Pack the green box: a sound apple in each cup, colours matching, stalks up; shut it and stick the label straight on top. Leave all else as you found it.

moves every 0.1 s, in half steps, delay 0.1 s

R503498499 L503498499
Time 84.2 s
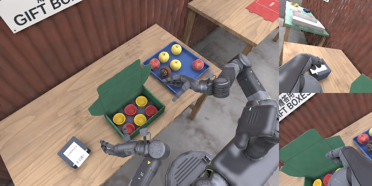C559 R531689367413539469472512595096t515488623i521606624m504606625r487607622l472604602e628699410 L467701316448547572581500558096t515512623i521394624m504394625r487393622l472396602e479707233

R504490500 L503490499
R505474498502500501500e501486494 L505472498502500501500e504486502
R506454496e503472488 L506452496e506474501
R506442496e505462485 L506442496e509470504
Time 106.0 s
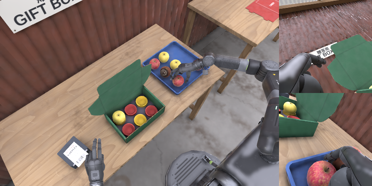C559 R558751424474595481404478519081t515500625i523598627m506594625r490540566l478539559e666704402 L448722307490537592503593463096t515512623i524395624m506394625r490460567l479461560e513733209

Rt500503500m500495500
Rm500495500
Rt500503500m500495500
Rm500500499
Rt500498500m500500499
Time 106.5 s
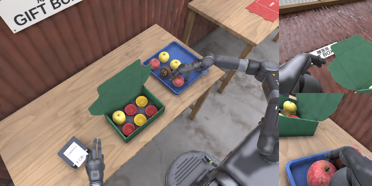C559 R558752424474595482404478519076t515503625i523602625m506587625r490540566l478539559e665704402 L448722307490537592503593463096t515512623i524395624m506394625r490460567l479461560e513733209

Rt500503500i500499500m500498500
Rt500507500i500497501m500495500r500500497l501500498
Rt500511500i500496501m500493500l501500497
Rr500500497
Rt500509500i500498500m500493499r500500497l501500497
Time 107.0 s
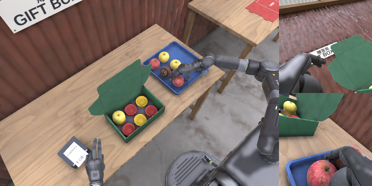C559 R558752424474595482404478519073t515505625i523598627m506587625r490540564l479539558e665704402 L448722307490537592503593463096t515512623i524395624m506394625r490460567l479461560e513733209

Rt500509500m500492499r500500497
Ri500499500m500491499l500500498
R501486498t500510500i500499500r500500497l500500498
R499462497l500500498
R491436491500498500500
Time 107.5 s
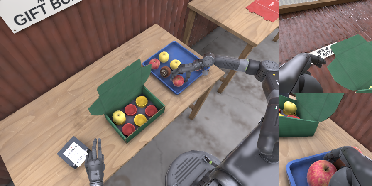C559 R558751424474595481404478519070t515506625i523596627m506587625r490540560l479540554e665704402 L448722307490537592503593463096t515512623i524395624m506394625r490460567l479461560e513733209

R479416479r500501498l500501498
R465406463500496500500e480460513
R453408450502496501500e469460514
R442424440500494500500i500499500m500492499r499501499l500501499e456468512
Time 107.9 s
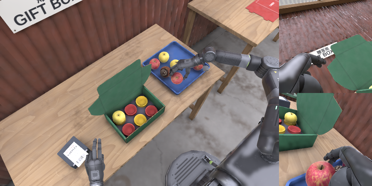C559 R552735419475595481404478517068t515507625i523595627m506586625r491540557l479540552e664698404 L448722307490537592503593463096t515512623i524395624m506394625r490460567l479461560e513733209

R432446431500494500500e444478510
R424468423499494502500e433486509
R421486416m500492499r500502499e428492507
R419494416500496500500e419496502
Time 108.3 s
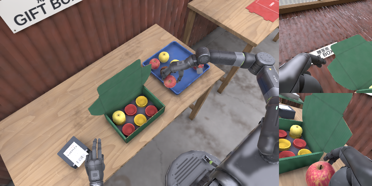C559 R538726405475595480403478513068t515507625i523594627m506586625r490541557l478541551e653693406 L448722307490537592503593463096t515512623i524395624m506394625r490460567l479461560e513733209

R417496415500494500500e414496498
R417496415e410496492
R415496414499496502500e410498487
R417496415501494503500e407496481
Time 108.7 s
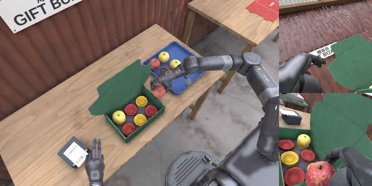C559 R521725388476595479403478510068t515507625i523594627m506586625r490543556l478541551e636692406 L448722307490537592503593463096t515512623i524395624m506394625r490460567l479461560e513733209

R417498415e405498476
R417496415502496501500e404496468
R418496413500496500500e403496461
R417496415499494502500e404496455
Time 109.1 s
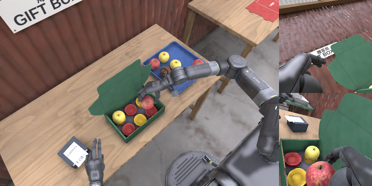C559 R504725371477595479403478507068t515507625i523594627m506586625r490543556l478541551e617692401 L448722307490537592503593463096t515512623i524395624m506394625r490460567l479461560e513733209

R417498415499494502500e406498447
R420504418e411500441
R425508421502496501500e415502436
R439514434502496501500e431506441
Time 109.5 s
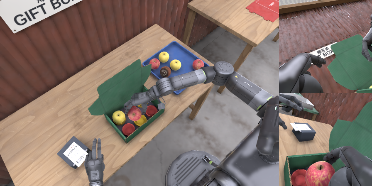C559 R487726354478595478403478503068t515507625i523594627m506586625r490543556l478541551e598691391 L448722307490537592503593463096t515512623i524395624m506394625r490460567l479461560e513733209

R457512452e451508454
R475506474e472504471
R492500489499500502500t499510500
hold
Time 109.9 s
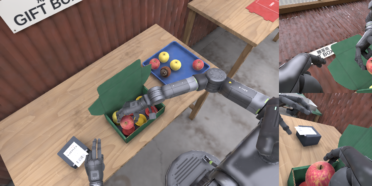C559 R478729345478595478403478502068t515507625i523594627m506586625r490543556l478541551e588692382 L448722307490537592503593463096t515512623i524395624m506394625r490460567l479461560e513733209

R504496500
hold
hold
hold
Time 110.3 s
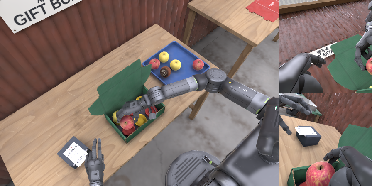C559 R478729345478595478403477502067t515507625i523594627m506586625r490543556l478541551e588693382 L448722307490537592503593463096t515512623i524395624m506394625r490460567l479461560e513733209

hold
R504494500
hold
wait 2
R503522499
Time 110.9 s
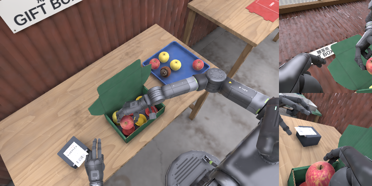C559 R478729345478595478403477502067t515507625i523594627m506586625r490543556l478541551e588693382 L448722307490537592503593463096t515512623i524395624m506394625r490460567l479461560e513733209

R502548501
R502570501
R502576501
R503568499e499534488
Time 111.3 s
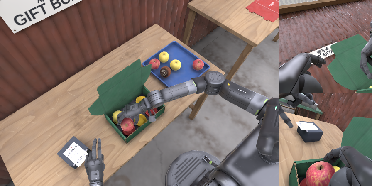C559 R478739345478595477403478501067t515508625i523594627m506586625r490543556l478541551e588697381 L448722307490537592503593463096t515512623i524395624m506394625r490460567l479461560e513733209

R503550499e498522490
R503528499
R503516499
hold
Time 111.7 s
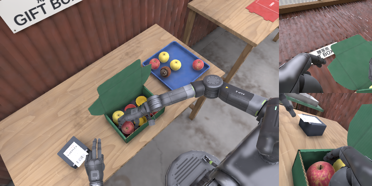C559 R478749345478595477403477502067t515508625i523594627m506586625r490543556l478541551e588703379 L448722307490537592503593463096t515512623i524395624m506394625r490460567l479461560e513733209

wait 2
R502502501t500504500m500495500
R502504501t500499500m500499500
Ri500501500m500501500
Rt500498500i500502500m500502500
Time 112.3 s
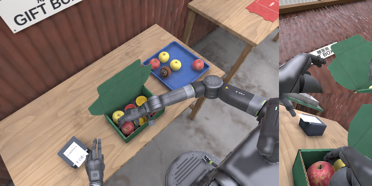C559 R478749345477595478403477501068t515507625i523594627m506586625r490543556l478541551e588704379 L448722307490537592503593463096t515512623i524395624m506394625r490460567l479461560e513733209

R504500502t500498500i500503500m500502500
R504492502t500497500i500503500m500502500
R506470501t500489500i500506499m500512500r500500503l500500502
R513448502t500487499i500506498m500514500r500499504l500499503
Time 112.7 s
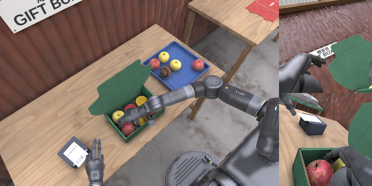C559 R478750345478595478403478502074t515505625i523598627m506589625r490543556l478541551e588704379 L448722307490537592503593463096t515512623i524395624m506394625r490460567l479461560e513733209

R529428514504502500500t500489499i500506498m500512500r500498507l501498506
R547420527
R565422545506504501500r500500504l500500503e552452557
R576438558508504502500t500499500r500500502l500500502e565460559
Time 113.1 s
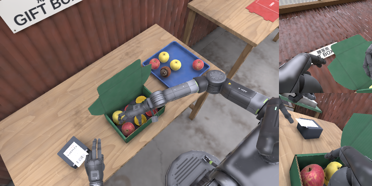C559 R483738348477595480403477502096t515491624i523602626m506603626r490541562l479539556e592698385 L448722307490537592503593463096t515512623i524395624m506394625r490460567l479461560e513733209

R581460571509506500500i501502500r500500502l500500502e575470557
R584478579509506500500i501500500e581482553
R585490586509504500500r500500502e590490549
R586496589509504500500r500499501e591492542
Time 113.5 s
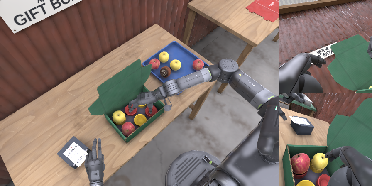C559 R498729362476596486403476505096t515491624i524604625m506603626r490541565l478539559e607691397 L448722307490537592503593463096t515512623i524395624m506394625r490460567l479461560e513733209

R586498589509504500500
R586500589509506500500
R586498589509506500500
R584498588509504500500e592490516
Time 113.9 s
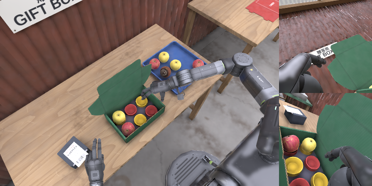C559 R515729380475597493403475506096t515490624i524603625m506603626r490540566l478539559e626691404 L448722307490537592503593463096t515512623i524395624m506394625r490460567l479461560e513733209

R584498588509504500500e590488511
R583498590509506500500e590490507
R569500592509506500500e572494502
R545500598509506500500
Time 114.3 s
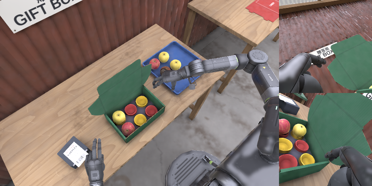C559 R531729398475597500404475508096t515490624i524603625m506603626r490540566l478539559e645689407 L448722307490537592503593463096t515512623i524395624m506394625r490460567l479461560e513733209

R513502605511506501500
R486504611511504501500
R469506614509504500500
R461504615509506500500
